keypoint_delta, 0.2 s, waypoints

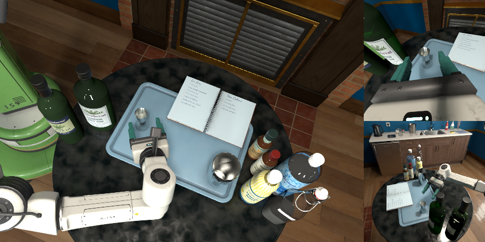R -41 758 349, -21 42 88, 97 0 23, 69. Camera 884, 8 90 44, 100 -9 0

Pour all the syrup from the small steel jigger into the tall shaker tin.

R500506505500501500500501500
